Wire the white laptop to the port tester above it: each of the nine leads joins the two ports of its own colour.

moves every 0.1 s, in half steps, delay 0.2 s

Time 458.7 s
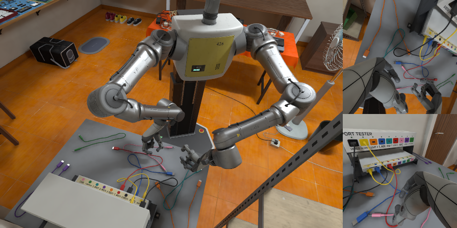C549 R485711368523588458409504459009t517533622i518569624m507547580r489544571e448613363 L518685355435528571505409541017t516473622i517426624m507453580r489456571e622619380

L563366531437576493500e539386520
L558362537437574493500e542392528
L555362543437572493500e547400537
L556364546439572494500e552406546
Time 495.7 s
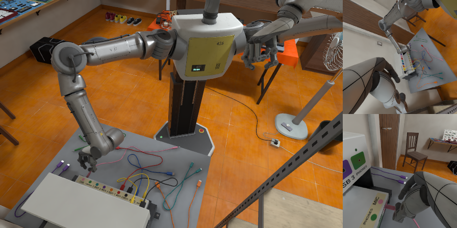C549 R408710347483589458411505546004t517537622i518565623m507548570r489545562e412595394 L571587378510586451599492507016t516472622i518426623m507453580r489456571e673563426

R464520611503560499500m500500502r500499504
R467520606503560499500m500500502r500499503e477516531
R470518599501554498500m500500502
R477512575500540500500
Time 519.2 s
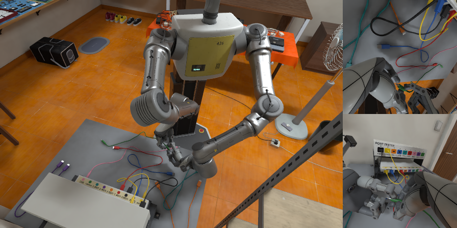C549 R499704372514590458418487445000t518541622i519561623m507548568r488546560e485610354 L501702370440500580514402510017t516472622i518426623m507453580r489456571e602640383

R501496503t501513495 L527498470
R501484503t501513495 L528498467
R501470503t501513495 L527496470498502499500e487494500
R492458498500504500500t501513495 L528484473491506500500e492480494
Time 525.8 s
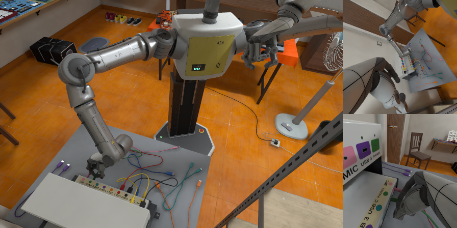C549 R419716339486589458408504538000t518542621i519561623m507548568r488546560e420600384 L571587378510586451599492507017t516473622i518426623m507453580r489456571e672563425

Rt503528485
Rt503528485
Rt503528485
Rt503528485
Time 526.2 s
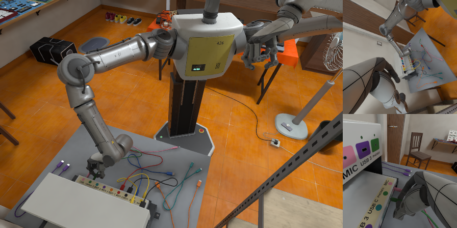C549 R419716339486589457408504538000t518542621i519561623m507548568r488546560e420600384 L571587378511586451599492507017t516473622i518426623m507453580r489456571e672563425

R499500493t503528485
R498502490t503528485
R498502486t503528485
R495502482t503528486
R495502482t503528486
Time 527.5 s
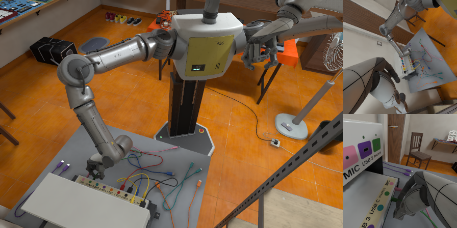C549 R419716338486589457407504538000t518542621i519561623m507548568r488546560e420600384 L571587378511586451599492507017t516473622i518426623m507453580r489456571e672563425

Rt501515494i503485492
Rt500499500i500499500
Ri500501500
hold
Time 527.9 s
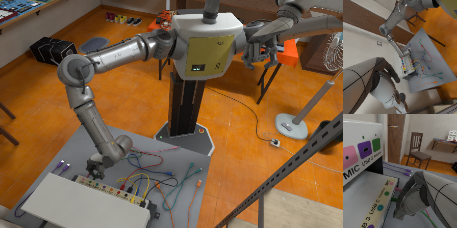C549 R419716338486589457407504538000t518542621i519561623m507548568r488546560e420600384 L571587378511586451599492507017t516473622i518426623m507453580r489456571e672563425

R501488503t500500499i500500499
R501470503t500499500i500501500
R501450507500508500500t499495500i499504499m500500501r500500501
R501440516500522500500i499505500m500499506r500498505
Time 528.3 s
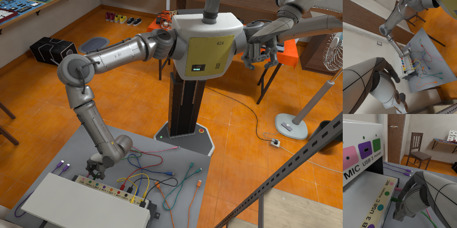C549 R419715338486589457407504538000t518540621i519563624m507548568r488546560e420600384 L571587378511586451599492507017t516473622i518426623m507453580r489456571e672563425

R503452528500540500500t499496501r501497507e500478504
R502480538500558500500m499500507r501498507e514502484
R502504543502572501500t500498501m499500506r500499506
R503514547502578501500m500500502r500500504
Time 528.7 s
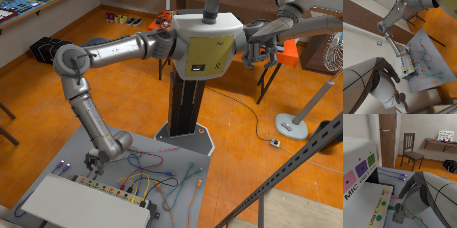C549 R418705341480589460414504551005t517535621i518567623m507547573r489544565e417594388 L571587378511586451599492507017t516473622i518426623m507453580r489456571e672563425

R501514547500578500500m500500502
R500514548500576500500m500500502
R500514548501576498500
R500514548501578498500m500500502
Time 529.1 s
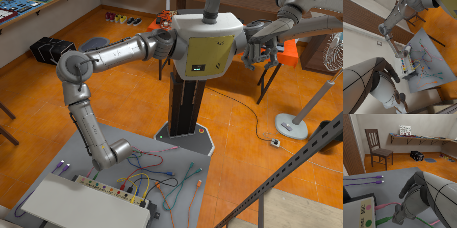C549 R418707350463589475451504587007t517534622i518568623m507547577r489543571e419599385 L571588377511586451599492507017t516473622i518426623m507453580r489456571e672563425

R496514547500578500500
R496516547500576500500
R495516548500578500500e482518520
R494514548498578499500
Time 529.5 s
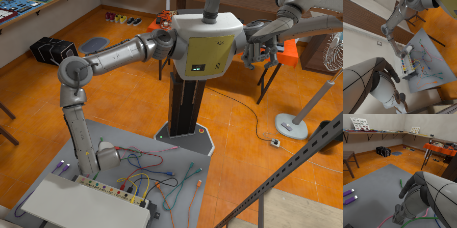C549 R417710361455589498503504600007t517534622i518568623m507547580r489543571e417604386 L571587378511586451599492507017t516473622i518426623m507453580r489456571e672562425

R494512548498578499500
R493514549498578499500
R491514549500576500500
R491514549498574499500
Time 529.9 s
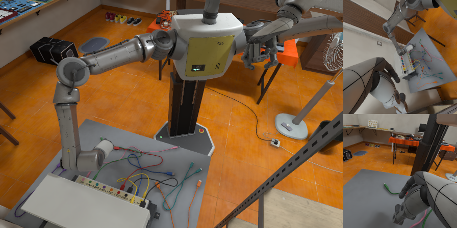C549 R416713371461590521555504584007t517534622i518568623m507547580r489543571e412607392 L571587378511586451599492507017t516473622i518426623m507453580r489456571e672563426

R494512541498564499500
R495508531498546499500
R496504518500528500500
R499500511
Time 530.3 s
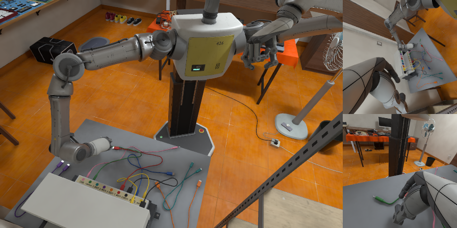C549 R415716380476590537588504547007t517534622i518568623m507547580r489543571e405608402 L571587378511586451599492507017t516473622i518426623m507453580r489456571e673563426

hold
hold
hold
R492510523498500499500
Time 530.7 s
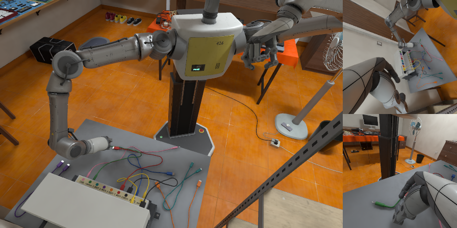C549 R415717383481590540593504535007t517534622i518568623m507547580r489543571e403608405 L571587378511586451599492507017t516473622i518426623m507453580r489456571e673563426

R482524544498502499500
R476538557
R478544554
R485544537
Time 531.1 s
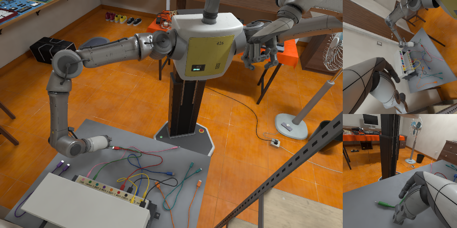C549 R413719387481590540594504535007t517534622i518568623m507547580r489543571e402609407 L571587378511586451599492507017t516473622i518426623m507453580r489456571e672563425

R495534515
R501518503
hold
hold
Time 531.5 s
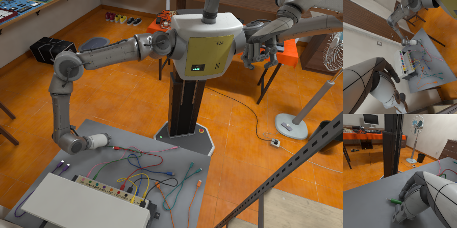C549 R410728394482590540594504535007t517534622i518568623m507547580r489543571e402613408 L571587378511586451599492507017t516473622i518426623m507453580r489456571e673563426

Ri500501501
Rt500501500i500500501 Lt500499500i500501500
Rt501504500i500497501
R501502503 Lt500496499i500504499m500500499r500500499
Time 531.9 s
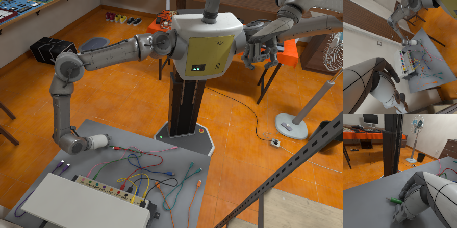C549 R410728394482590540594504535007t517534622i518567623m507547580r489543571e402614408 L571587378511586451599492507017t516473622i518426623m507453580r489456571e672563425

Rt501504500i500496501 Lt500499500i500501500m499500500r500500501
Rt501504500i500496501
Rt501504500 Lt500495499i501505498m500500499r500500499
Rt500504501i500496501 Lt500499500i500501500m501500500r500500499
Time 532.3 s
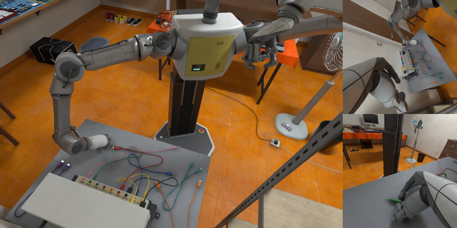C549 R410728394482590540594504535001t518538622i519564623m507547580r489543571e402614408 L571587378511586451599492507013t516470621i518429623m507453580r489456571e672563425

Rt500502499i500498499 Lt500499500i500501500
Rt500504498i500497498m500500498r500500498 Lt500494499i501506499m500500498r500500499
Rt500503498m500500497 Lt500499500i500501500m499500500r500500501
R501502503t500505499i501495499m500500497r500501497 Lt500494499i501505498m500500499r500500499
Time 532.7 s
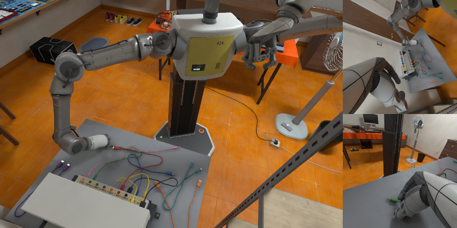C549 R410728394482590540594504535000t518540623i519561623m507547580r489543571e402614408 L571587378511586451599492507011t517468621i518430623m507453580r489456571e672563425

Rm500500498 Lt499503501i499497501m500500502r500500501
hold
Li499496502
R501500503
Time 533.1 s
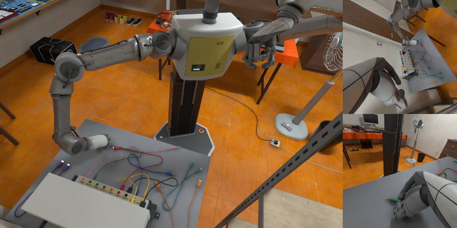C549 R410729394482590540594504535000t518541622i519561623m507547577r489544568e402614408 L571587378511586451599492507005t517464621i519434622m507453579r489456570e672563425

R501494503
R501486503
R505468502500494500500m500500499r500500499
R509450500500486500500m500500498
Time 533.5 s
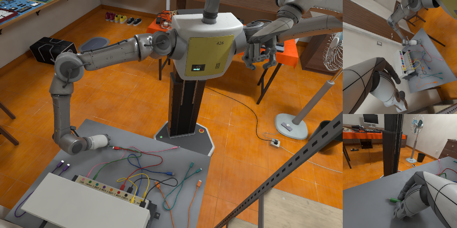C549 R410728394481590540594504535000t518541622i519561623m507547576r489544567e402614408 L571587378511586451599492507010t517468622i518430624m507453580r489456571e672563425

R512436499499480502500m500500497r500500498
R513430500500476500500e502450505
R514426498500474500500 Le498498499
R514426498500474500500
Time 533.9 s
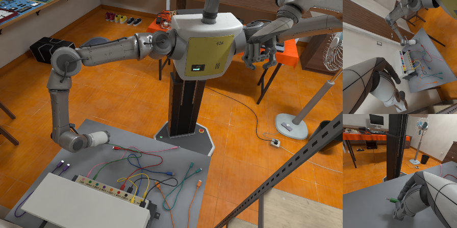C549 R411720394478590537590505543000t518541622i519561623m507547574r489544566e401607410 L571587378511586451599492507010t517468622i518430624m507453580r489456571e673563426

R512426499502474501500
R513428500503474499500m500500501
R518422495502468501500r500500501
R522420490502462501500
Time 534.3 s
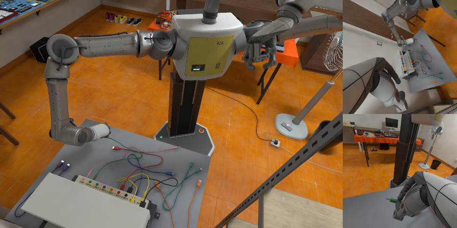C549 R413705393471590532581505559000t518541622i519561623m507547573r489544565e401597413 L571587378511586451599492507010t517468622i518430624m507453580r489456571e672562426

R527424484502452501500m500500501
R532432477502444501500
R537442473502438501500
R538450469502434501500
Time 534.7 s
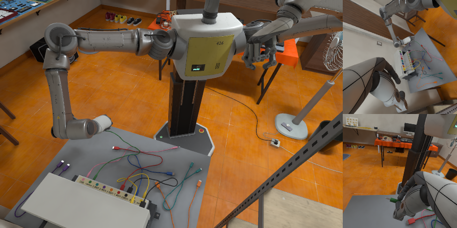C549 R417690390464590523562505578000t518541622i519561623m507547574r489544566e401591416 L571587378511586451599492507010t517468622i518430624m507453580r489456571e672562426

R539454467502432501500
R539454467502434501500
R538454469501434503500
R537454471499434502500
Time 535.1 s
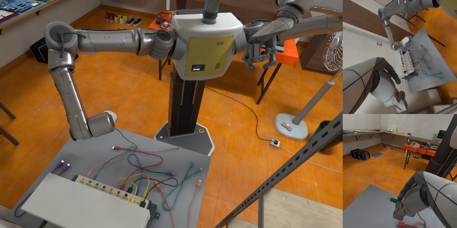C549 R424679383457590504520505598000t518541622i519561623m507547575r489544566e403589412 L571587378511586451599492507010t517468622i518430624m507453580r489456571e672562426

R536454470500434500500
R537456468502434501500t501506498i501494497 L501502503500498500500
R541464473501432503500m500501499r500500499e519484473 L491516496508490502500
R548474476499432502500t501507498i501493497m500501498r500501498 L480538486521478503500
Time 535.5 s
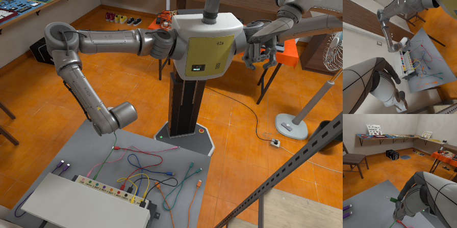C549 R431670375460590484473505596000t518541622i519560623m507547575r489544566e406587407 L571587378511586451599492507010t517468622i518430624m507453580r489456571e672562426

R559488481500432500500t501508497i501492496m500500497r500501497 L467568472536462503500
R566500486500434500500t501509497i501491496m500500497 L454592461549446503500
R573510489500434500500t501510496i502490495 L446610455556438502500e425514415
R574514492500434500500t501511496 L445618453558434502500e422526416
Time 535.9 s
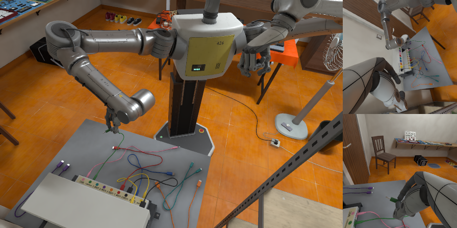C549 R441664369471590467431504572000t518542622i519560623m507548573r489545564e409584402 L567595375516593466597491521010t517468622i518430624m507453580r489456571e667562419

R577514496500434500500t501512495i502489494r500500499 L447620453560432503500e426544418
R577514496500434500500t501512495i502488494 L450622455559432505500e429556424
R580522497500434500500t501513494i502487493m500501499 L452624456559432505500e433566430
R580530499499436502500t502514494 L454622457557434504500
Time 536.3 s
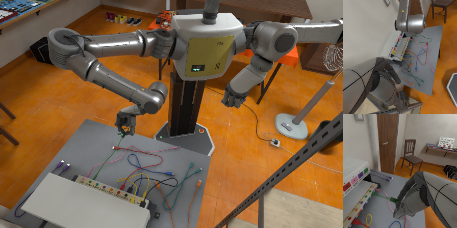C549 R457667366489590457405504532000t518542622i519560623m507548571r489545563e416585393 L556619367519597516579475556010t517468622i518430624m507453580r489456571e651567401

R569536503498450504500t502515493i503486492m500500499r500501499e552520440 L459604464549446503500
R558542509500462504500t501515493i503485492m500500499e569508435 L467584472539460502500
R551544513499470506500t501515493r500501499e616472419 L472572479530468501500
R552550517497470507500t501515493m500500499r500500499e659468408 L471578478532468502500
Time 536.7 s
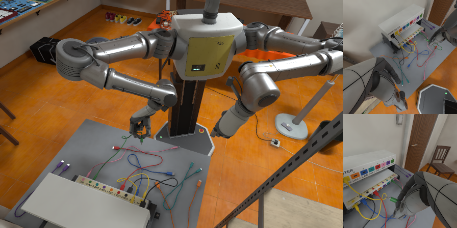C549 R473673365507590456401502489000t518542622i519560623m507548570r489546562e425589381 L545643360501581559551449569010t517468622i518430624m507453580r489456571e638581389

R561564521495466511500t502515493e668522407 L464602473543462502500
R571580524496464514500t502515493e650588422 L452620469552458502500
R572588524494464513500t502514494i500487493m500501499e647614440 L442630478555458501500
R563578525493466510500t502512495i500488494e644596460 L434628496555456501500
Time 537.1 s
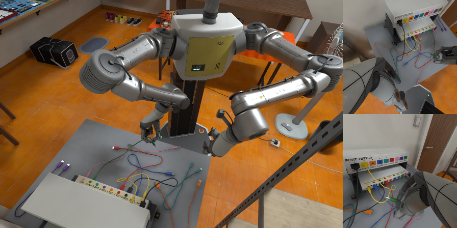C549 R485685368512589456406496466000t518542622i522560624m507548568r489546561e454588363 L538659355484562576535431564010t517468622i518430624m507453580r489456571e629596382

R549556522495474506500t501508497i499493496r500501499e608568481 L431622517553456500500
R532532517498484505500i501492496 L431610535550458501500
R515514511i501493496 L432598548548460500500
R503502503500498500500t501507497i501493497 L444572545539468500500
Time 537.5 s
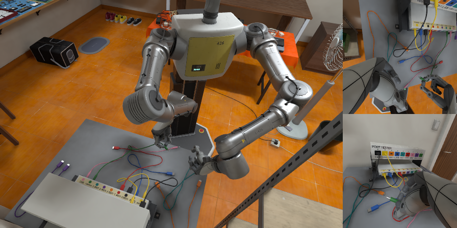C549 R498701371516588456417488446000t518542623i520560624m507549568r489547560e482608354 L524685353458528586519410539010t517468622i518430624m507453580r489456571e613620379

L470538526520482500500
R502498501
hold
hold
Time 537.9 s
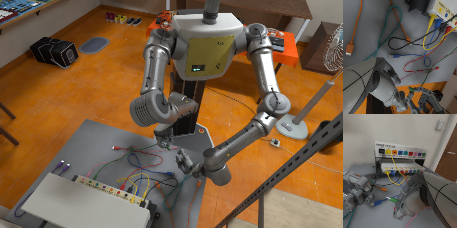C549 R499703372516588456419487443000t518541623i519560624m507549568r489547560e484611354 L512699360440505580514402516010t517468622i518430624m507453580r489456571e606637382

hold
L492508514506494501500
L483518523513490501500
L486516520511492501500
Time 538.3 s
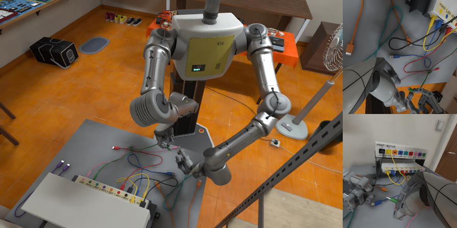C549 R500703372516588456419487443000t518541623i519560624m507549568r489547560e484611354 L512699360440506580514402517010t517468622i518430624m507453580r489456571e606637382

hold
hold
L501498503500500500500
hold
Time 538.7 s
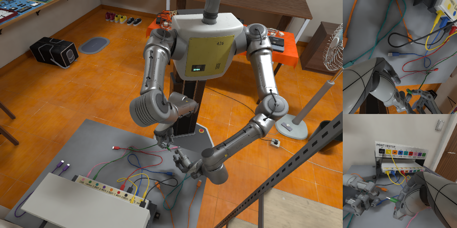C549 R500703372516588456419487443000t518541623i519560624m507549568r489547560e484611354 L509702362436500577513402511010t517468622i518430624m507453580r489456571e606640383

L498498505498502499500t500499500i500502500
L482496516494508495500t500498500i500503499m500500499
L465496528489516491500t500493498i501508497m500500497r500500498e454476494
L463496533490514493500t500499500i500502500m499500500r500501500
L472498531i500498501m500500501r500500501
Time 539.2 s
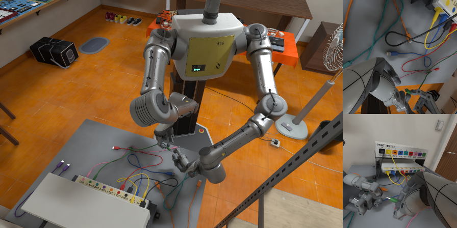C549 R500703372516589456419487443000t518541623i519560624m507549568r489547560e484611354 L507702364439504579511402513008t517467622i518432623m507453580r489456571e604639383

L487500525r500500501
L494498517
hold
L500498504
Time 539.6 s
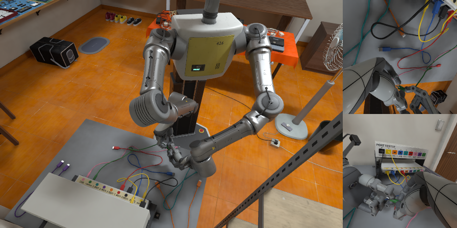C549 R500703372516588456419487443000t518541623i519560624m507549568r489547560e484611354 L501702370443508582510402516007t517466622i518432624m507453580r489457571e600637382

hold
hold
hold
L503496503t500499500i500502500
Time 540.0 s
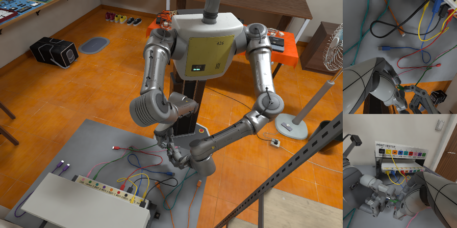C549 R499703372516588456419487443000t518541623i519560624m507549568r489547560e484611354 L501702370443508582510402516007t517466622i518432624m507453580r489457571e600637382

Lt501496500i500505500
L503496503
Lt501496500i501505500
Lt501496500i501505500
Lt501496501i500501500
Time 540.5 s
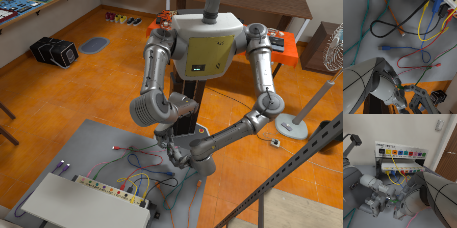C549 R500703372516588456419487443000t518541623i519560624m507549568r489547560e484611354 L501702370443507582510402516003t517463622i519436624m507453580r489457571e600636382

R501498503 Lt500499500i500501499
Lt500497498i501506497m500500499r500500499
Lt501493496i502510495m500500497r500500497
Lt501490496i502511494m500500496r500500497
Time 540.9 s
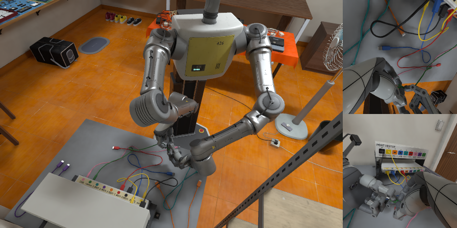C549 R500703372516588456419487443000t518541623i519560624m507549568r489547560e484611354 L501702370443508582510402516000t518460623i519437624m507453580r489457571e600636382

Lt501491497r500500497
Lt500491497i501510495m500500497r500500497
Lt500491497m500500497r500500497
Lt501491497i502510496m500500497r500500497
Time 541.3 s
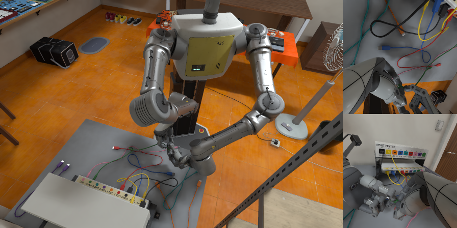C549 R500703372516588456419487443000t518541623i519560624m507549568r489547560e484611354 L501702370443507582510402516000t518460621i519439623m507453576r489457568e600636382

Rt501507497i501494497 Lt501491497m500500497r500499497
Rt500503499i500497499 Lt501491497m500500497r500499497
Rt500499500i500500501 Lt500491497m500500497r500499497
Ri500501500 Lt500491497i501510495m500499497r500499498
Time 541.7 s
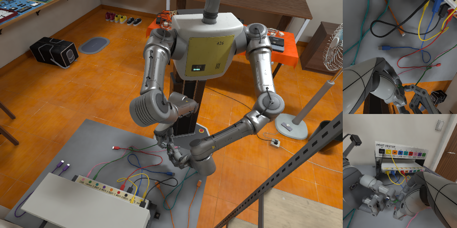C549 R500703372516588456419487443000t518541623i519560624m507549568r489547560e484611354 L501702370443508582510402516000t518459622i519439624m507453572r489456564e600636382

Rt500499500 Lt500491497
Rt500499500i500502500 Lt501491497m500499498r500498499
Rt500498500i500502500 Lt500491496m500499499
Rt499494500i499506500m500499502r500499502 Lt500491496
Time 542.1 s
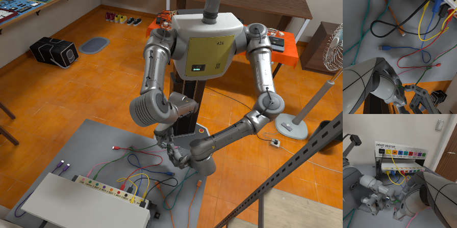C549 R499703372516589456419487443000t518540623i519561624m507549568r489547560e484611354 L501702370443508582510402516000t518459622i519439624m507452568r489455561e600636382

Rt499493499i499508499m500499506r500497506 Lt500491496
Ri499505500m500499506r500497507 Lt500491497
Rm500500507r500498507 Lt500491497
Rm500500506r500499505 Lt500491497
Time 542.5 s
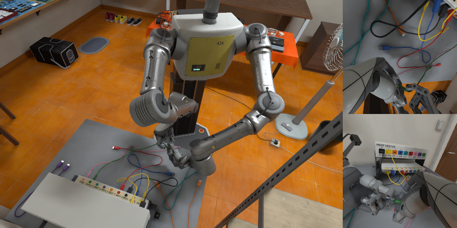C549 R499703372516589456419487443006t517535623i518567624m507548570r489546562e484611354 L501702370443508582510402516000t518459621i519439624m507451567r489453560e600636382

Rm499499505r500500504 Lt500491497
Rm499500502r500500502 Lt500491497
Rm500500502 Lt500491497
R502500501500506500500e512498499 L503500503505500502500t500491497
